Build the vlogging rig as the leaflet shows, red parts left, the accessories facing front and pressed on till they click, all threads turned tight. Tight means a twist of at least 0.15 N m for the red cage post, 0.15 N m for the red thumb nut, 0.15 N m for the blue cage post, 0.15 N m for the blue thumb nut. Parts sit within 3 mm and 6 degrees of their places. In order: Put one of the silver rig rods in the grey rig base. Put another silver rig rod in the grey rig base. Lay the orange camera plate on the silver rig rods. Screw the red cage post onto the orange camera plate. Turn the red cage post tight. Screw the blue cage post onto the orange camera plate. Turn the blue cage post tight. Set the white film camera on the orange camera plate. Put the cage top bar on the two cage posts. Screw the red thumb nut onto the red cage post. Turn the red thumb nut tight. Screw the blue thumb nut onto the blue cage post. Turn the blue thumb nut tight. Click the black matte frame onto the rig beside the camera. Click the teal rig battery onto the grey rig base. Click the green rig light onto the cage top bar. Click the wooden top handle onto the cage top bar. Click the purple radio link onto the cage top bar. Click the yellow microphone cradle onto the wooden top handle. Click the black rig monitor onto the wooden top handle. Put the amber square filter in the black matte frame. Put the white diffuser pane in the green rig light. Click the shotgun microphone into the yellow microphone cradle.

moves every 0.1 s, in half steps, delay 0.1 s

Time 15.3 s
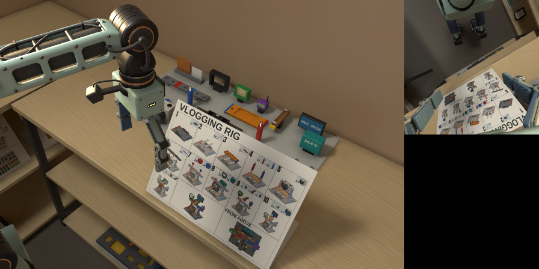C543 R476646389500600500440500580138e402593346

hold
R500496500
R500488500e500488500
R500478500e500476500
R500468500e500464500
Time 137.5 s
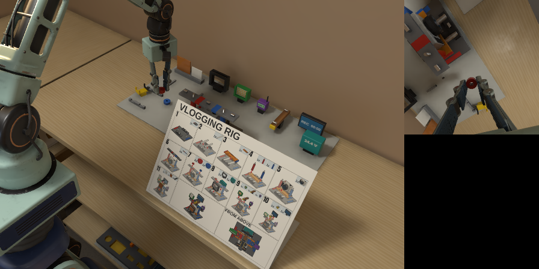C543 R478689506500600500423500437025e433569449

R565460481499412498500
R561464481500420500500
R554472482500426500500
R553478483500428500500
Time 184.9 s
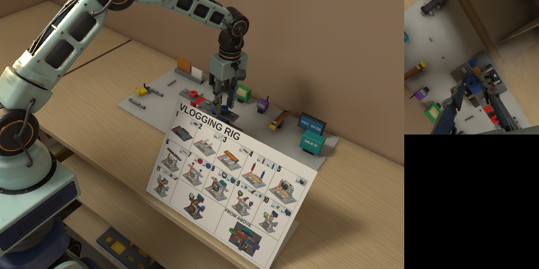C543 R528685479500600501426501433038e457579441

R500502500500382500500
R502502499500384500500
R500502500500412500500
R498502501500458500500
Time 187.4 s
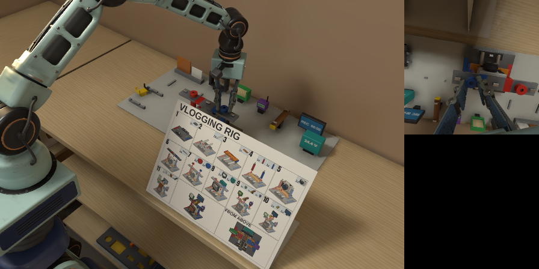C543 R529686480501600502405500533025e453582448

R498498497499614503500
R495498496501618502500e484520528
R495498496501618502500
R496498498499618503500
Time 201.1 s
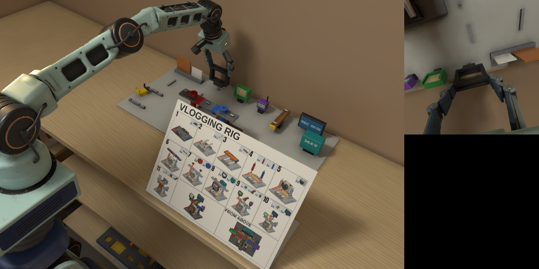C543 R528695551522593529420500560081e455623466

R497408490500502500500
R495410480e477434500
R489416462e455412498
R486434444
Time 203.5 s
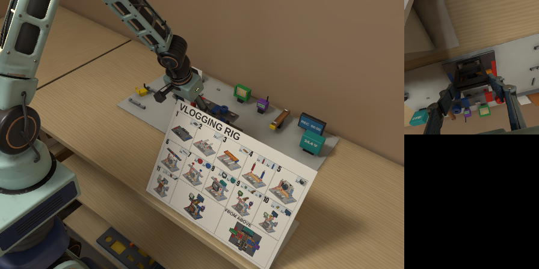C543 R504692475522593529421500561081e435560435

hold
hold
R504502502500498500500
R505504504502498499500
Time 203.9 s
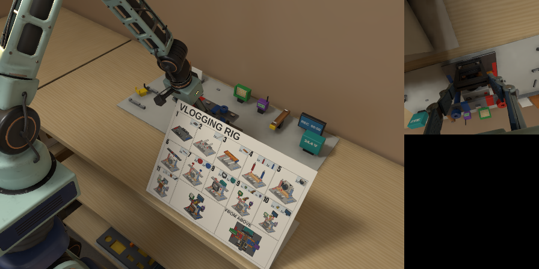C543 R504693475522593529420500561081e435561436

R504506502502498499500
R500504500
R498506501
R500508500
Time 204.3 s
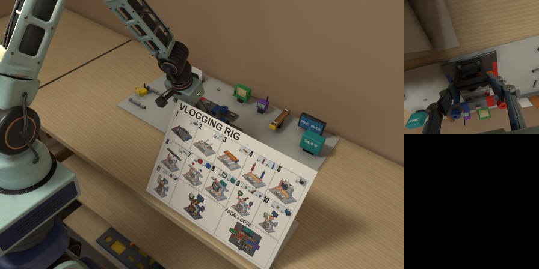C543 R505694475522593530420500559081e437561436

R502510499
R502514499
R501522502
R502530503
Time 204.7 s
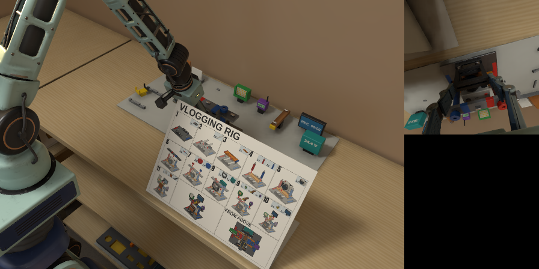C543 R505695475522593530420499559081e438562436

R504536502
R503540501
R503538498497500502500
hold
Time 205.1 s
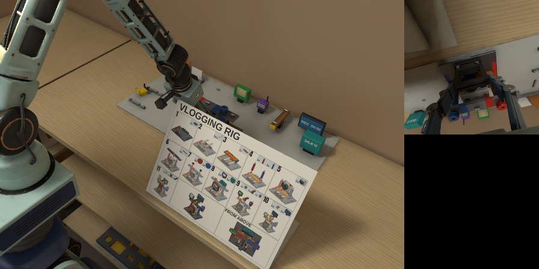C543 R505696476522592531419500559081e440562435

hold
hold
R500508500
R499500498
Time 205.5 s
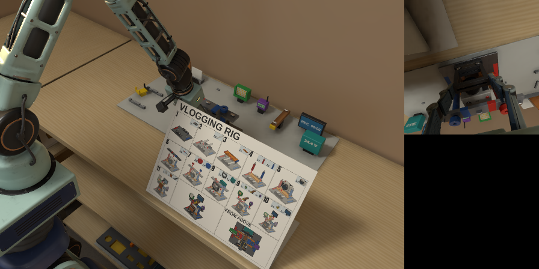C543 R505698475522592532420498560081e441563435

R499498498
R499496498
hold
hold
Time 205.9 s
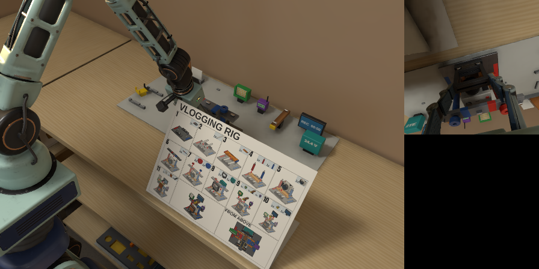C543 R505698475521593531420499560081e441563435

R499498498
R499500498496500498510
hold
hold
hold
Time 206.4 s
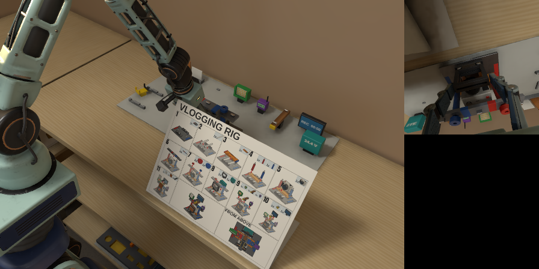C543 R505698475522593530420500560092e440563436

R500498500
R500476500
R501448502
R505430504
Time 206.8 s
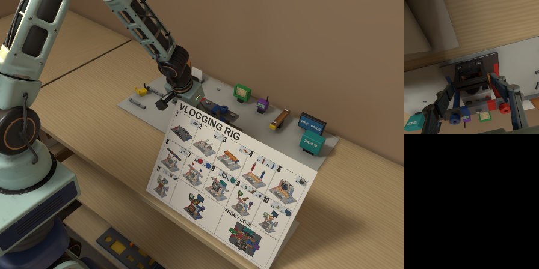C543 R505696475522593530420500560092e438562436

R516424512
R534438526500500500500
R554458540
R568488553
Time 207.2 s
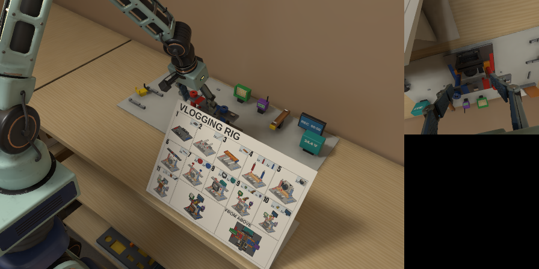C543 R509680478522593530420500560091e431558435

R576510560502500499500e542554552
R576528560
R575532558
R571534554503502498500
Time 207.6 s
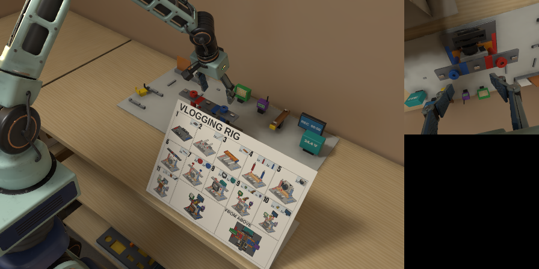C543 R524681490522593529420500559091e439569445

R564532551503502498492
R558528545
R555526542
R553526539
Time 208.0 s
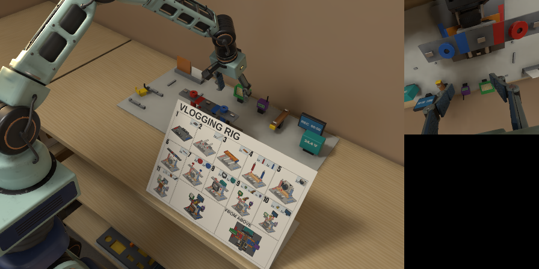C543 R539688501522593529420500560086e450584452

R549528536
R541530531
R534530526
R519518517
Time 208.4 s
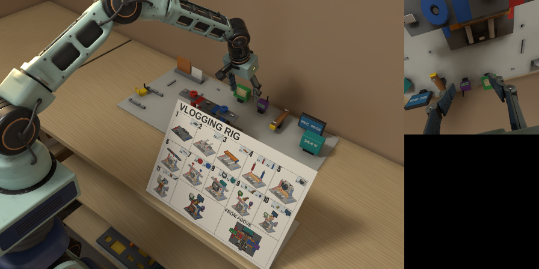C543 R549694509522593529420500560084e458598455

hold
hold
R500500500
hold
